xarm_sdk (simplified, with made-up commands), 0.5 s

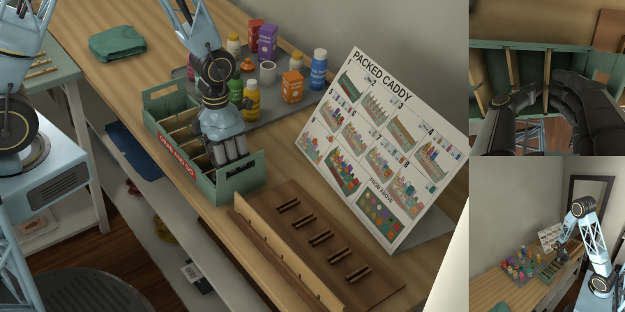R 456 -227 852, -3 -12 -99, -18 -98 12, 15, tips 0 -21 175, 30 17 178, 0 17 177, -30 17 178. Base. Camera -224 -967 1778, 52 53 -67, 72 -70 0
arm.set_servo_cartesian([456.0, -227.2, 852.4, 173.0, 0.3, -10.5])
arm.set_gripper_position(83)
arm.move_thumb(0.0, -20.8, 175.1)
arm.move_index(30.3, 17.4, 177.8)
arm.move_middle(0.0, 17.4, 177.5)
arm.move_ring(-30.3, 17.3, 177.5)
base.move(0.0, 0.0, 0.0)

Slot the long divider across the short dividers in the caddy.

arm.set_servo_cartesian([455.7, -227.4, 902.5, 173.0, 0.4, -10.5])
arm.set_gripper_position(108)
arm.move_thumb(0.0, -22.9, 175.8)
arm.move_index(30.3, 20.1, 177.9)
arm.move_middle(0.0, 20.2, 177.5)
arm.move_ring(-30.3, 20.1, 177.6)
